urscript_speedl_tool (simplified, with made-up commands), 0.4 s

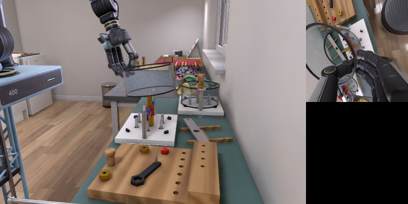R -103 165 981, 33 92 -21, -78 39 50, 0, tips 0 -12 175, 30 7 176, 0 11 178, -30 6 176. Camera 406, 0 29 96, 100 1 0

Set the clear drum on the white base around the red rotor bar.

speedl(in_tool([0.000, 0.016, 0.036, 0.00, 0.00, 0.00]), a=5)
rq_move(255)
set_thumb([0.000, 0.000, 0.000])
set_index([0.000, 0.000, 0.000])
set_middle([0.000, 0.000, 0.000])
set_ring([0.000, 0.000, 0.000])
